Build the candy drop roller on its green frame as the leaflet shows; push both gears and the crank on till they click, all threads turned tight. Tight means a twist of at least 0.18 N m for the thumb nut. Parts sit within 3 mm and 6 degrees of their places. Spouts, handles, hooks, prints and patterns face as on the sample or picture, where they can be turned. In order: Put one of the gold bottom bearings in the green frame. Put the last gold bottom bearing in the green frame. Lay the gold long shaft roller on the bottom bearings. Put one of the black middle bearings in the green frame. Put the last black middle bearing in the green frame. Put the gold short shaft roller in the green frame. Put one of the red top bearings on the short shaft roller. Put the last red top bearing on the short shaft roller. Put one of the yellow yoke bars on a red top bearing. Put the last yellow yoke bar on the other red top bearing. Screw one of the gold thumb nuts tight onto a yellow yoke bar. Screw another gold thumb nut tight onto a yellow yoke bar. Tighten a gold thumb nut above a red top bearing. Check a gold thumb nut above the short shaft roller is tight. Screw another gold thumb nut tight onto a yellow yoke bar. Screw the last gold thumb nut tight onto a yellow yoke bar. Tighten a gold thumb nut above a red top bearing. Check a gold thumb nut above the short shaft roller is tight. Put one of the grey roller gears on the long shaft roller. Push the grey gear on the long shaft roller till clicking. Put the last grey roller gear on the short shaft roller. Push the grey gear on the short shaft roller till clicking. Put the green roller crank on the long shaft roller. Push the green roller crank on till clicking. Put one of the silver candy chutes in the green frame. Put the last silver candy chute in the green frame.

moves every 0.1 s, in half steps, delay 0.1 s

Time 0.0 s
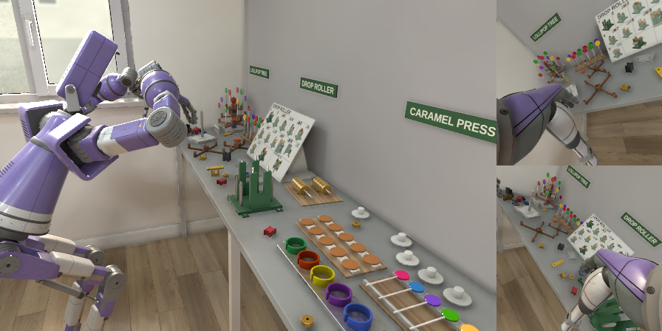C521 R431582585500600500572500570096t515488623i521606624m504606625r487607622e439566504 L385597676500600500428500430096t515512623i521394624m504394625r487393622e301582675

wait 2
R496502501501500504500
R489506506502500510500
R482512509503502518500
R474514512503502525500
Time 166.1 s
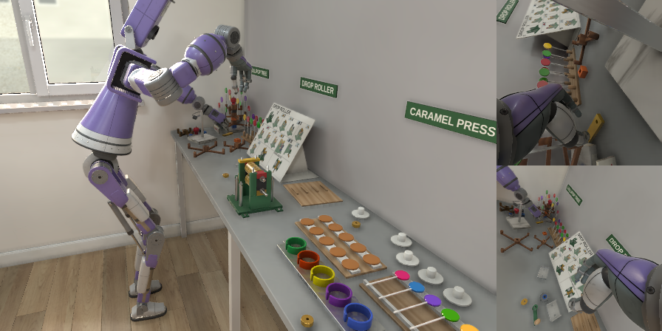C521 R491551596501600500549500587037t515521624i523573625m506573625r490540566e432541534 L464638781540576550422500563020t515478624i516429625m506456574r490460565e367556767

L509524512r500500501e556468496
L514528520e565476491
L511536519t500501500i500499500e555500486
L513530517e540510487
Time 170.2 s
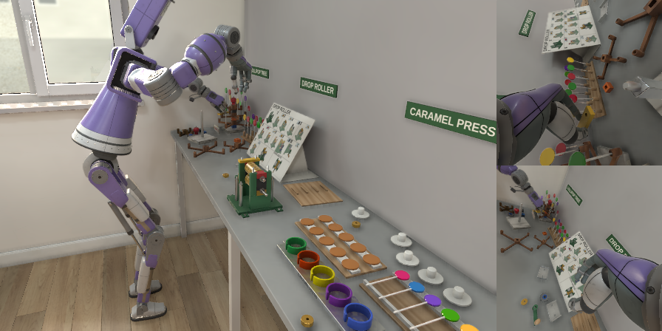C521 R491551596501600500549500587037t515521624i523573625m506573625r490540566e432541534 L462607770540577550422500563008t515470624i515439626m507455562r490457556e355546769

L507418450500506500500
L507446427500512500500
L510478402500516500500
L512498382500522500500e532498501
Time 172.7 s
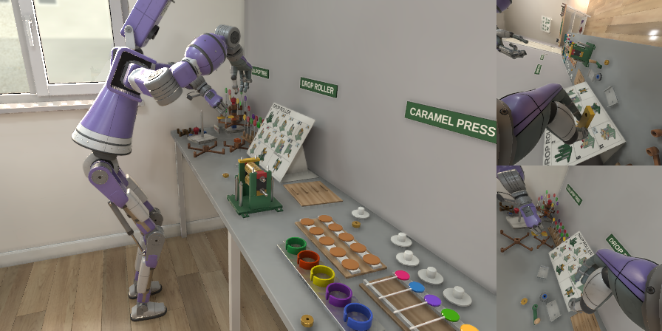C521 R491551595501600500549500587037t515521624i523573625m506573625r490540566e432541533 L470595681560577522466500594008t515470624i515439626m507455562r490457556e396550757

Lt500484495i503517494 B499488500
B499486500
B498484500
B498481500
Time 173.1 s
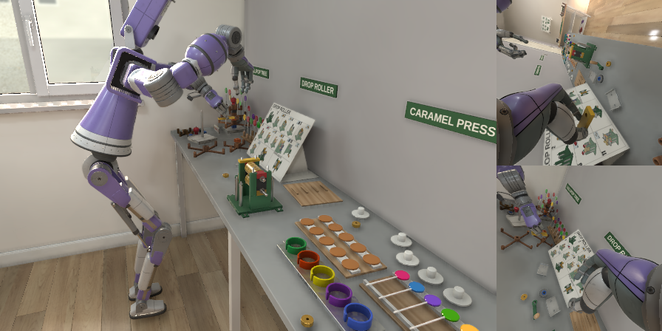C521 R492551590501600500549500587037t515521624i523573625m506573625r490540566e433541529 L472596676560577522466500594008t515470624i516439626m507455562r490457556e397550752

B498479500
B498477500
B498475500
B497473500
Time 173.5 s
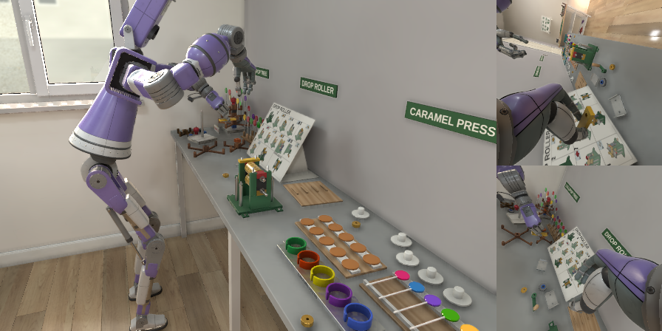C521 R494551581501600500549500587037t515521624i523573625m506573625r490540566e435541521 L474596667560577522466500594008t515470624i516439626m507455562r490457556e399550744

B497471500
B497469500
B497467500
B497466500
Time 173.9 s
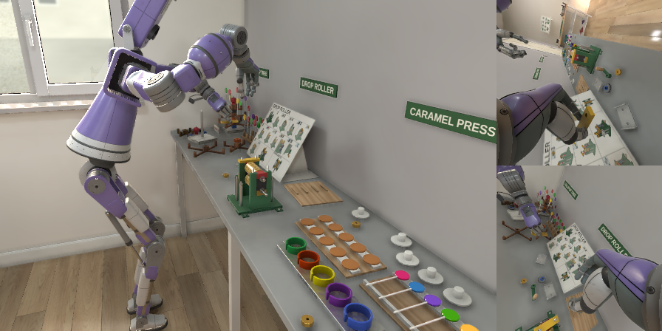C521 R497551569501600500549500587037t515521624i523573625m506573625r490540566e438541509 L477595655560577522466500594008t515470624i516439626m507455562r490457556e402550733

B497464501
B497463501
B496462500
B496461500
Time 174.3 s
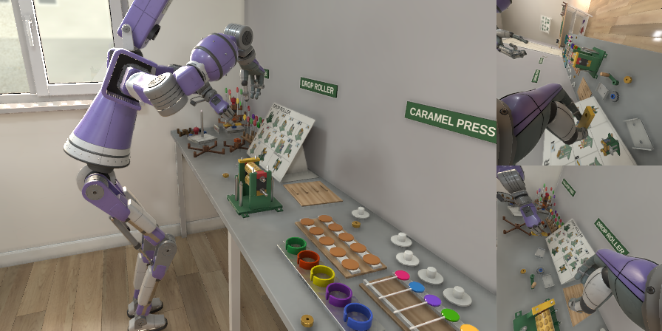C521 R502551555501600500549500587037t515521624i523573625m506573625r490540566e442541495 L481596641560577522466500594008t515470624i516439626m507455562r490457556e406550719

B496460500
B496459500
B496458500
B496458500
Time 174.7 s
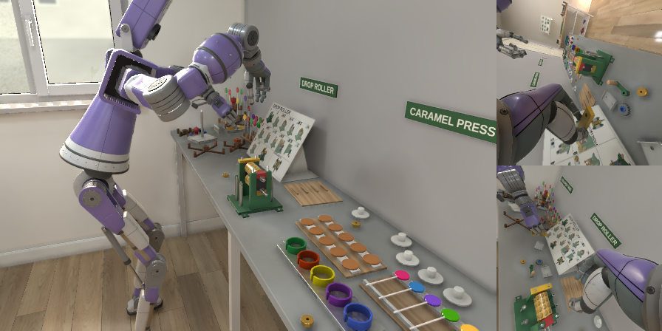C521 R506551539501600500549500587037t515521624i523573625m506573625r490540566e446541479 L485596625560577522466500594008t515470624i516439626m507455562r490457556e410550703

B496458500
B496457500
B496457500
B496457500
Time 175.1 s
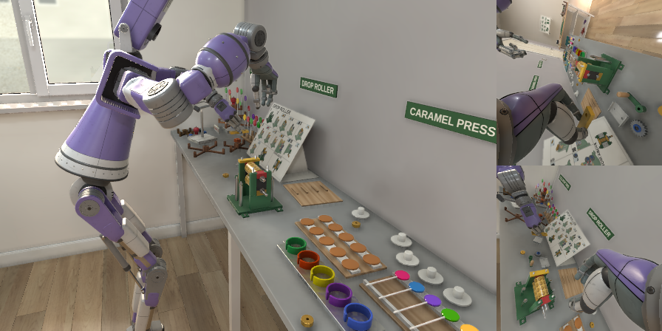C521 R510551522501600500549500587037t515521624i523573625m506573625r490540566e451541463 L490596608560577522466500594008t515470624i516439626m507455562r490457556e415550686

B496458500
B496457500
B496458501
B496459501
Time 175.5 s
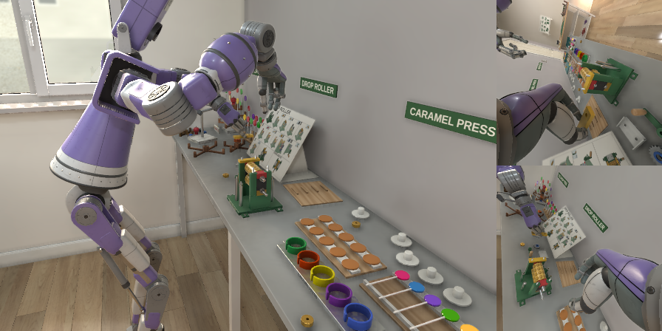C521 R515551505501600500549500587037t515521624i523573625m506573625r490540566e455541446 L494596591560577522466500594008t515470624i516439626m507455562r490457556e419550669

B496459500
B497460500
Lt502484495 B497461500
B496463500
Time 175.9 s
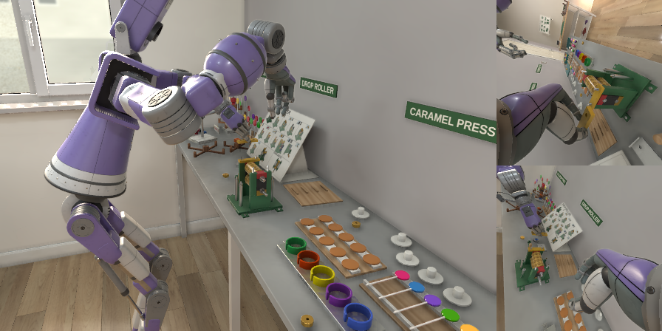C521 R519551489501600500549500587037t515521624i523573625m506573625r490540566e460541429 L498595575560577522465500594008t515470624i516439626m507455562r490457556e424550653

B496464500
B497465500
B497466500
B497468500
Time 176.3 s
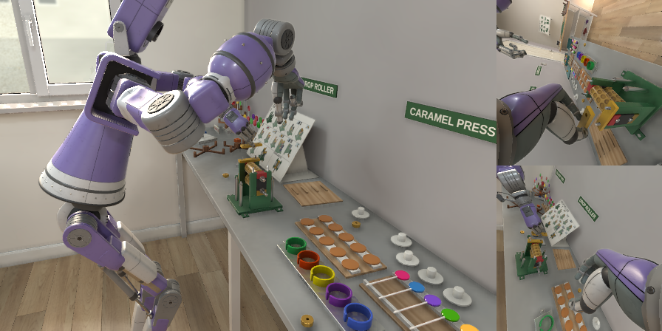C521 R523551475501600500549500587037t515521624i523573625m506573625r490540566e464541415 L502595561560577522465500594008t515470624i516439626m507455562r490457556e427550638

B497470500
B497473500
B497474500
B498476500
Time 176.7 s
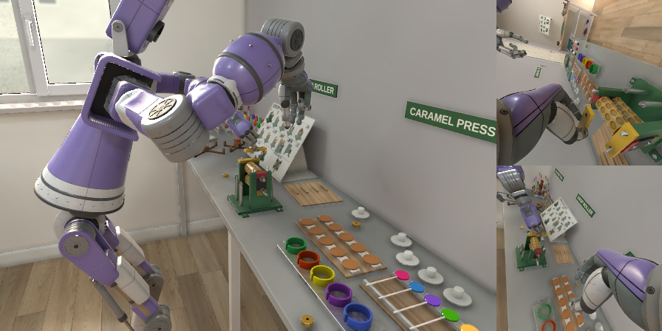C521 R526551463501600500549500587037t515521624i523573625m506573625r490540566e467541403 L505595549560577522465500594008t515470624i516439626m507455562r490457556e431550626

B498477500
B498480500
B499482500
B499485500
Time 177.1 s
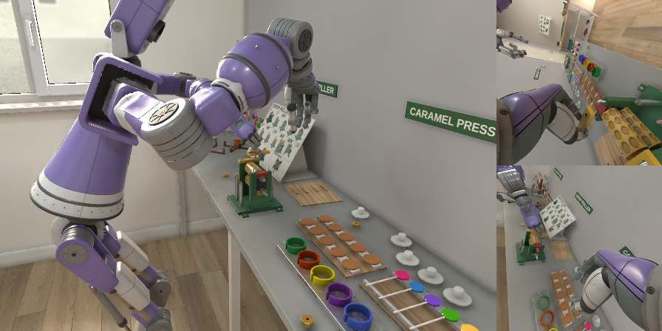C521 R528552454501600500549500587037t515521624i523573625m506573625r490540566e469541394 L508596540560577522465500594008t515470624i516439626m507455562r490457556e433550617

B499487500
B499490500
B499492500
B499494500
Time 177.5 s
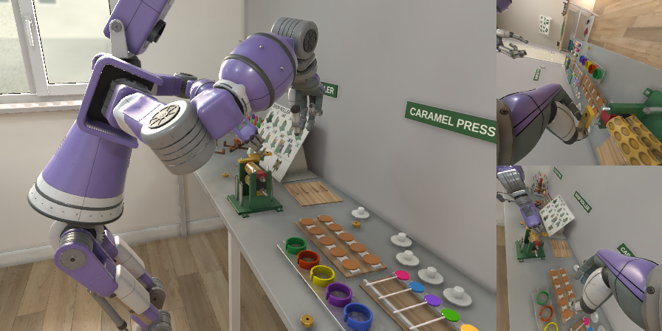C521 R530551450501600500549500587037t515521624i523573625m506573625r490540566e471541388 L509595536560577522465500594008t515470624i516439626m507455562r490457556e435550612

hold
hold
hold
hold
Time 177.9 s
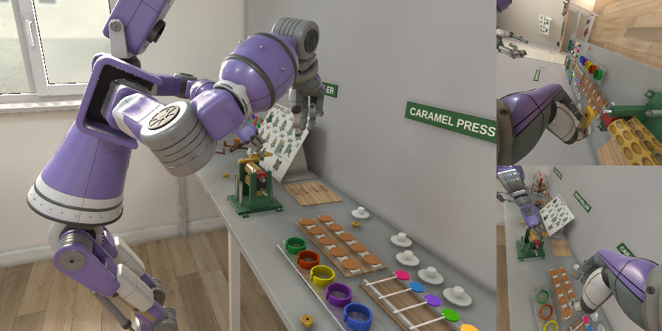C521 R530551449501600500549500587037t515521624i523573625m506573625r490540566e471541387 L509595534560577522465500594008t515470624i516439626m507455562r490457556e435550610

hold
hold
L499506492
L500514487
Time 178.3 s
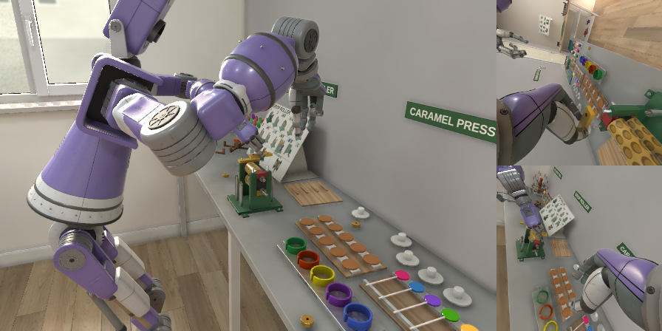C521 R530551449501600500549500587037t515521624i523573625m506573625r490540566e471541387 L509596535560577522465500594008t515470624i516439626m507455562r490457556e435550610

L500524487
L500528494
L499522498
hold
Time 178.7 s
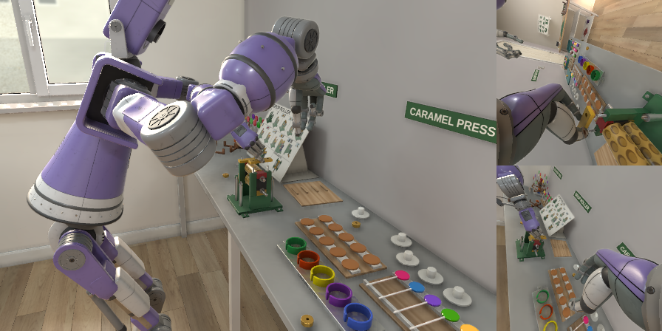C521 R530551449501600500549500587037t515521624i523573625m506573625r490540566e471541387 L509601533560577522465500594008t515470624i516439626m507455562r490457556e436554609

hold
hold
L500502500
L499506503499500498500
L500510504
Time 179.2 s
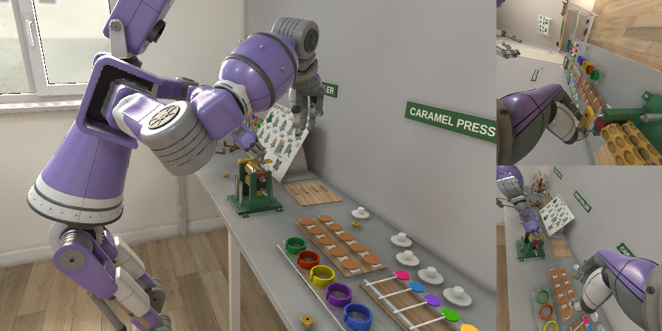C521 R530551449501600500549500587037t515521624i523573625m506573625r490540566e471541387 L509601533561577522465500594008t515470624i516439626m507455562r490457556e436555609

L501512504
L501512502
L499512498
L500510500
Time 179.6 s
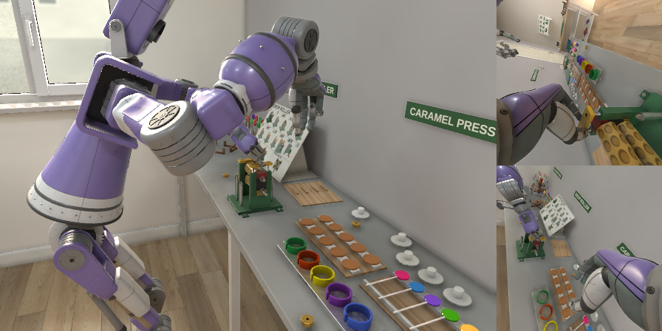C521 R530551449501600500549500587037t515521624i523573625m506573625r490540566e471541387 L509604533561576522465501594008t515470624i516439626m507455562r490457556e435556609

L500510500
L500512500
L500512500
L500512500
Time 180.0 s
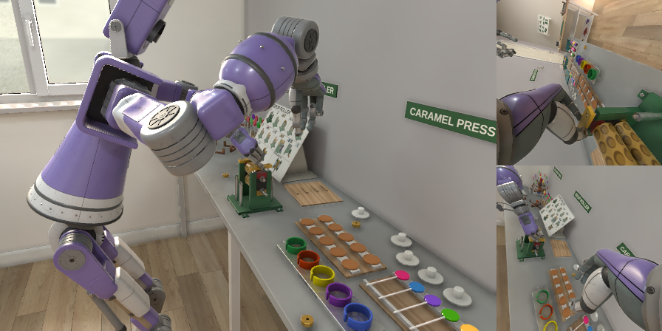C521 R530551449501600500549500587037t515521624i523573625m506573625r490540566e471541387 L509606533561576522465501594008t515470624i516439626m507455562r490457556e435558609

L500510500
L498510501
hold
hold
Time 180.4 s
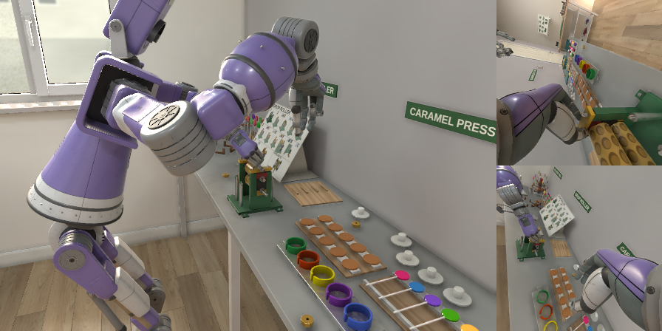C521 R530551449501600500549500587037t515521624i523573625m506573625r490540566e471541387 L509608533561576522465501594008t515470624i516439626m507455562r490457556e435560609

hold
Lt500491498i501509497
Lt500499500i500501500
Lt500501500i500499500
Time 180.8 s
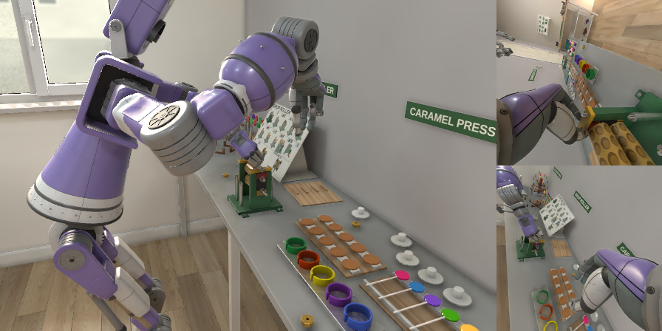C521 R530551449501600500549500587037t515521624i523573625m506573625r490540566e471541387 L509608533561576522465501594009t515470624i515438626m507455562r490457556e434560609

Lt500501500i500499500
Lt500502500i500498500
Lt500503500i500498500
Lt500508500i500492500m500500502r500501503
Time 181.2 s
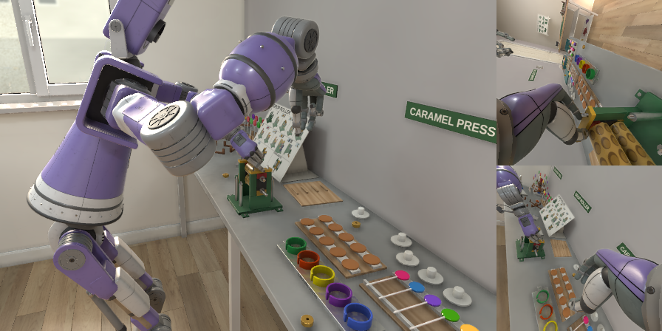C521 R530551449501600500549500587037t515521624i523573625m506573625r490540566e471541387 L509608533561576522465501594011t515472624i515436626m507455562r490457556e434560609

Li500492499m500501507r500501505
Lt500504500m500500506r500501506
Lm500500506r500501506
Lm500501505r500501505
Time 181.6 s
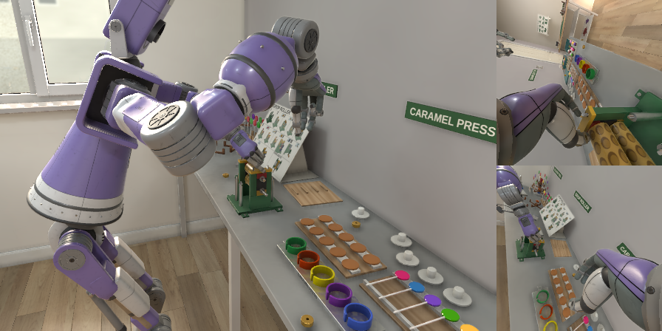C521 R530551449501600500549500587037t515521624i523573625m506573625r490540566e471541387 L509608533561576522465501594022t515479624i515428625m507455569r490459561e434560609

Lm500501505
hold
hold
L500488500r500500501
L500468500
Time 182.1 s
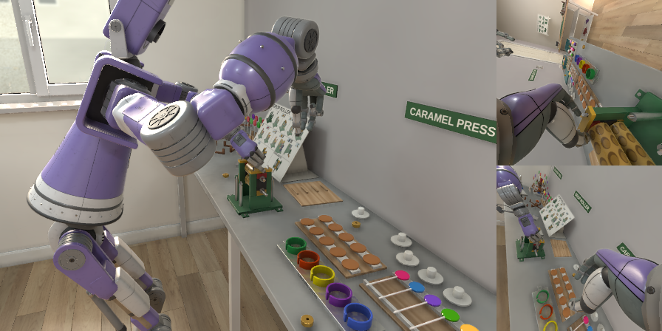C521 R530551449501600500549500587037t515521624i523573625m506573625r490540566e471541387 L509608533561576522465501594022t515479624i515427625m507456574r490459565e434560609

L500450500
L500448500
L502458499
L500480500
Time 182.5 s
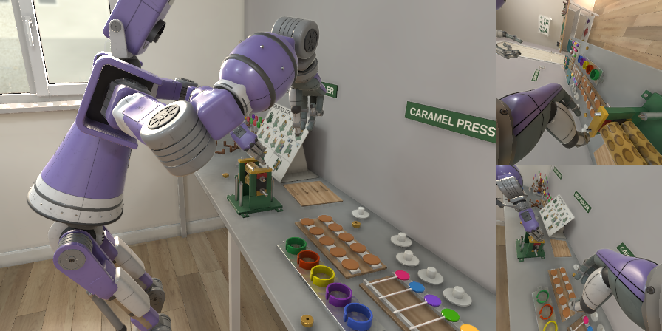C521 R530551449501600500549500587037t515521624i523573625m506573625r490540566e471541387 L509600533561576522465501594022t515479624i515427625m507456574r490459566e435555610

hold
L500500500
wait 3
Lt500503500i500496501m499500503
Lt500512502i501486502m499500518
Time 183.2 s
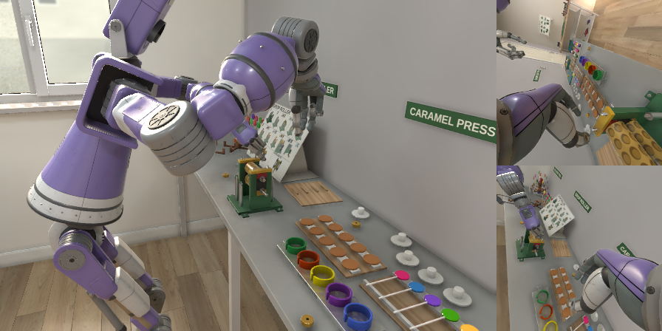C521 R530551449501600500549500587037t515521624i523573625m506573625r490540566e471541387 L509597533561576522465501594022t515479624i515427625m506456574r490459566e435553610

Lt500524501i504476501m498481540
Lt500528498i506477499m498450544
Lt500521497i506482497m501441530
Li505491497m502462509
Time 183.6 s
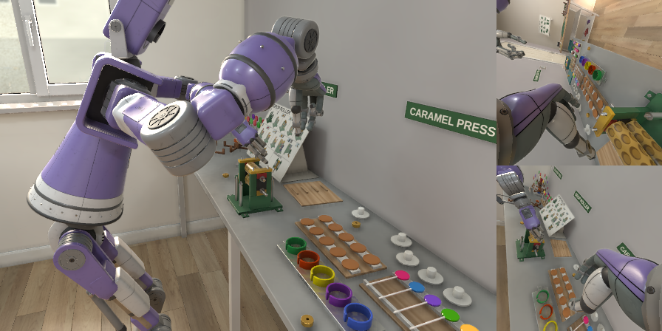C521 R530551449501600500549500587037t515521624i523573625m506573625r490540566e471541387 L509597533561576522465501594077t515505625i520401626m504424622r490459566e435553610

Lm502481500
hold
Li500499500
hold
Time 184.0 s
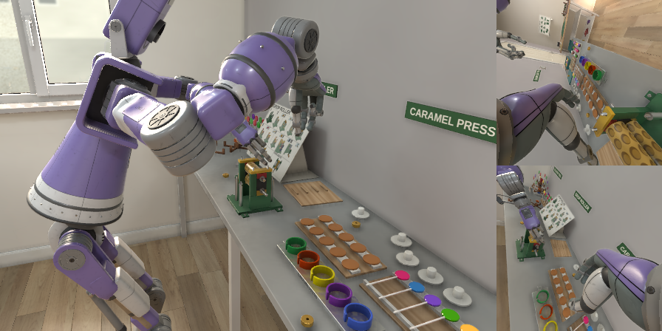C521 R530551449501600500549500587037t515521624i523573625m506573625r490540566e471541387 L509597533561576522465501594096t515512623i524395624m506395625r490459566e435553610

hold
hold
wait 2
L493496515497492503500t500494501i500504501m500502500
L485494535495480508500t500488501i500511501m500508500e480488514
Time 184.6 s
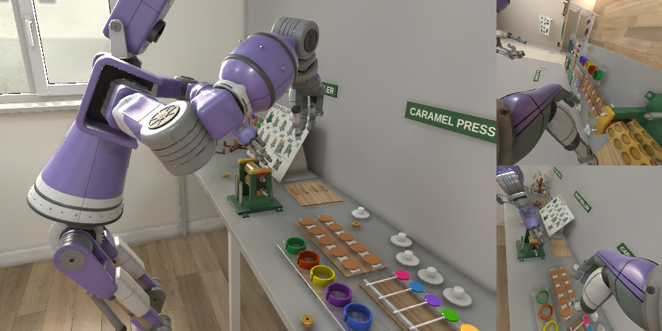C521 R530551449501600500549500587037t515521624i523573625m506573625r490540566e471541387 L509597533561576522465501594096t515512623i524395624m506394625r490459566e435553610

L474490563492466514500t500484501i500515501m500513500e463482522
L467486583490454519500t500487500i500512500m500513500
L460488594486448520500t500487500i500512500m500512500
L459496601482446522500t500486500i500512500m500512500
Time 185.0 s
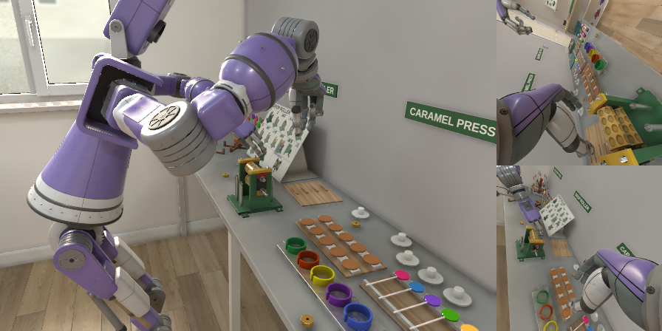C521 R530551449501600500549500587037t515521624i523573625m506573625r490540566e471541387 L503595547546584531442502582070t515495624i524411625m506408625r490459566e428550614

L458506605480444520500t500493500i500512500m500512500
L458514605479444518500t500495500i500505500m500511500
L458528605478444517500t500497500i500504500m500505500e419488518
L460538605477444513500m500503500
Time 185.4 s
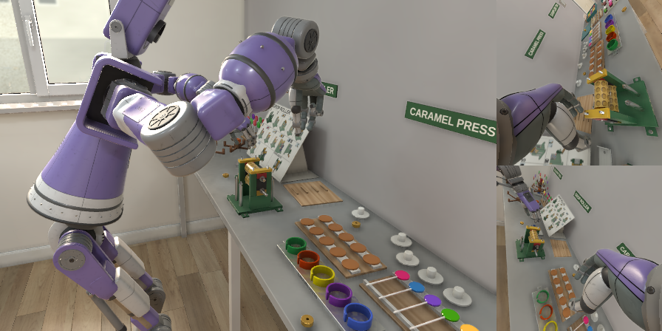C521 R530551449501600500549500587037t515521624i523573625m506573625r490540566e471541387 L493597569521593531415502552046t515484624i524423625m506423625r490459566e412549619

L461550600476446511500
L461562596478450508500t501494499i500504499m500504499r500500498
L462572593478452504500t500499500i500501500m500501500r500501500
L463578589479454501500i500499500
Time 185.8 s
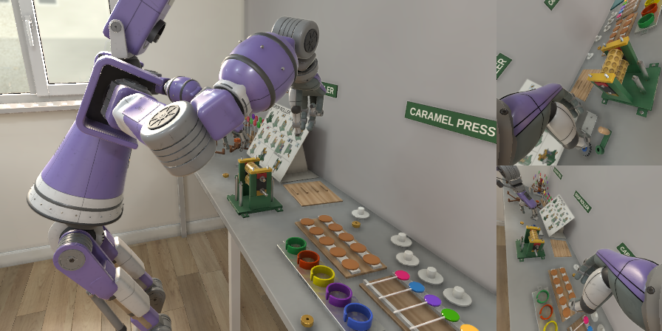C521 R530551449501600500549500587037t515521624i523573625m506573625r490540566e471541387 L485609589504598519401501517038t515480624i524427625m506426625r490459565e396548621

L464580586479454501500r500500501
L465580584478456500500
L470576569482464498500m500499500
L477568551489474498500
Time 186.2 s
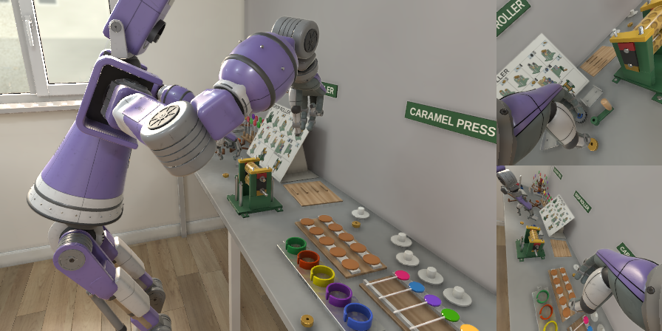C521 R530551449501600500549500587037t515521624i523573625m506573625r490540566e471541387 L478625606500600504401500485041t515481624i524425625m506425625r490460566e387549621

L487554528495486498500
L495540510
L500524500500500500500
hold
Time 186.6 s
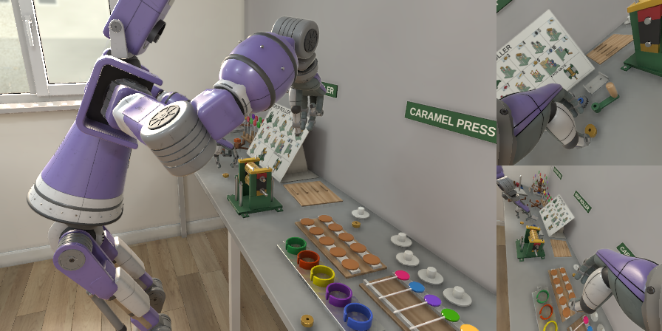C521 R530551449501600500549500587037t515521624i523573625m506573625r490540566e471541387 L475636611501600500403501476042t515481624i524425625m506424625r490460566e386552620

hold
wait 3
L503498501
hold
hold
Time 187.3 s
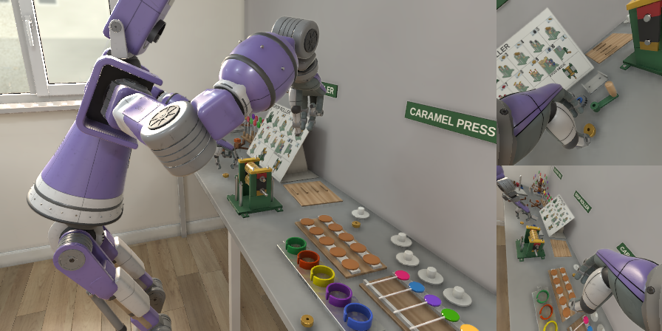C521 R530551449501600500549500587037t515521624i523573625m506573625r490540566e471541387 L475636611501600500403500477042t515481624i524425625m506424625r490460566e387552620

hold
L497522499500498500500
L496542500
L496550500
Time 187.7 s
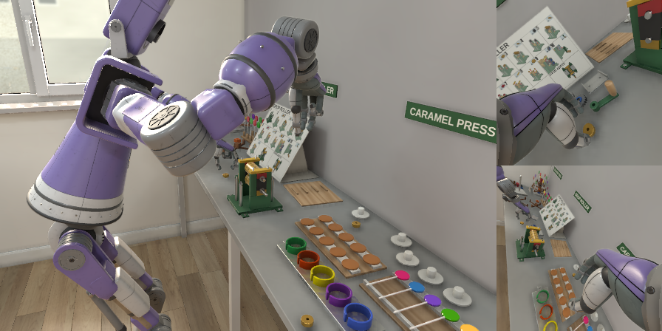C521 R530551449501600500549500587037t515521624i523573625m506573625r490540566e471541387 L475639611501600500403500476042t515481624i524425625m506424625r490460566e387553620

L498538501
L500524500
L500508500
hold
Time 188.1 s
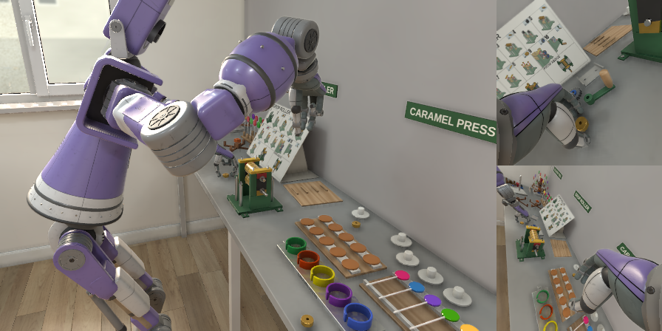C521 R530551449501600500549500587037t515521624i523573625m506573625r490540566e471541387 L475646611500600500403500476042t515481624i524425625m506424625r490460566e389556620

hold
Lt500497500i500502500m500502500
Lt500492500i500508500m500508500
Lt500488500i500511500m500511500
Lt500493500i500508500
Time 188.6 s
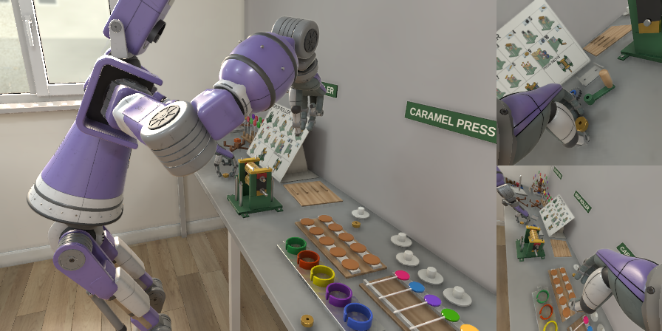C521 R530551449501600500549500587037t515521624i523573625m506573625r490540566e471541387 L475645611501600500403500476032t515476624i524430625m506429625r490460566e389556620

Lt501495499i500502499m500502499r500500499
Lt501489497i499504499m500504498r500500497
Lt502483495i499507498m500507497
Lt501484495i499508498m500508497r500500497
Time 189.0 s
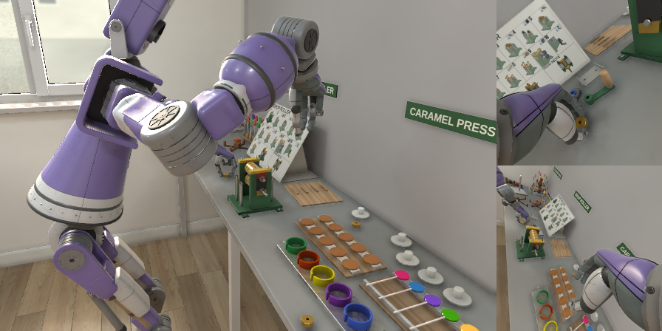C521 R530551449501600500549500587037t515521624i523573625m506573625r490540566e471541387 L475645611500600500403500476020t515469624i524434625m506434625r490460564e389556620

Li499509497m500509497r500500497
Lr500500497
Li499509498r500500497
Lr500499497
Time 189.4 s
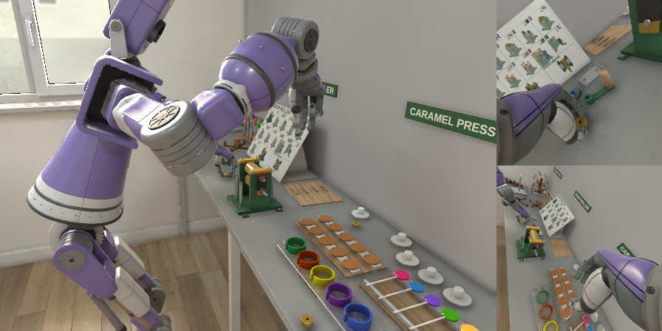C521 R530551449501600500549500587037t515521624i523573625m506573625r490540566e471541387 L475645611501600500403500476019t515469624i524436625m506435624r490460561e389556620

hold
L500496500r500499498
L500480500
L500460500500498500500r500499498
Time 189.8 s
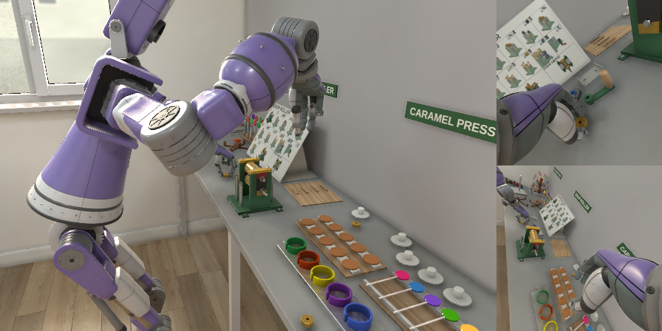C521 R530551449501600500549500587037t515521624i523573625m506573625r490540566e471541387 L475645611500600500403500476019t515469624i524436625m506435624r490458558e389556620

L504438494500494500500e489470504
L510422486501486502500
L522418468501468502500
L532426449498452501500
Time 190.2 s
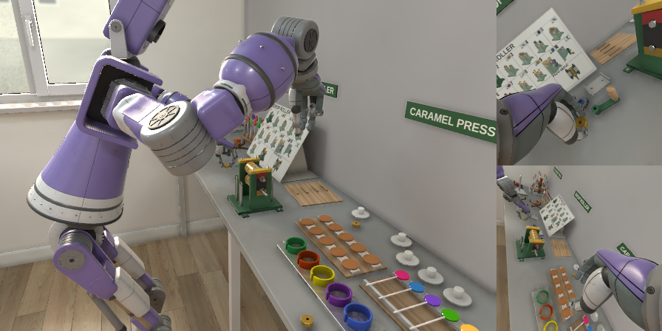C521 R530551449501600500549500587037t515521624i523573625m506573625r490540566e471541387 L476631609500600500405500469019t515469624i524436625m506435624r490458556e387551620

L543438439500442500500
L546444434500438500500
L548448433500436500500
L547446431500434500500e631528474
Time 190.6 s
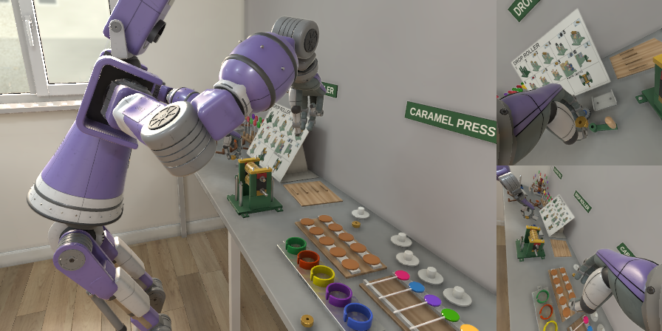C521 R530551449501600500549500587037t515521624i523573625m506573625r490540566e471541387 L484619597500600500426500433019t515469624i524436625m506435624r490458556e399555620

L548448433501436502500e637520461
L547446431501436502500e639512450
L546448429501436502500e638492440
L546450429500436500500e634444437
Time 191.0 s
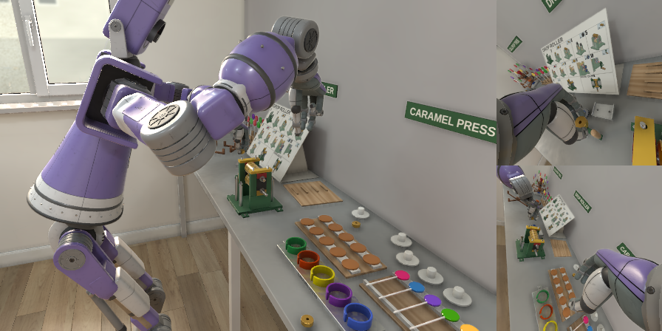C521 R530552449501600500549500587037t515521624i523573625m506573625r490540566e471541387 L494608583500600499463500407019t515469624i524436625m506435624r490458556e426559613

L549448430500436500500e626400431
L546450436501436502500e610392423
L542460441500440500500e588416420
L537478445500448500500e567446423
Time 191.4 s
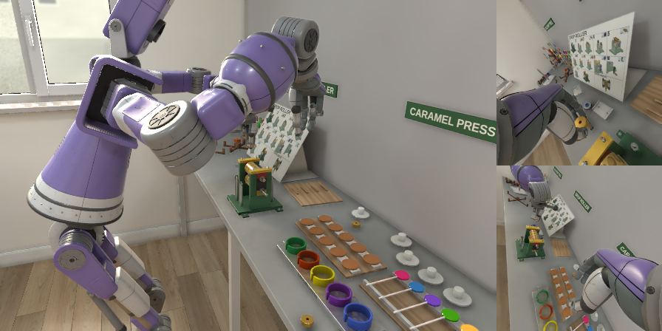C521 R530551449501600500549500587037t515521624i523573625m506573625r490540566e471541387 L503598569500600500507500400019t515469624i524436625m506435624r490458556e451544599

L522508466500468500500e541474449
L511524485500486500500e518486474
L500526500e504496494
hold
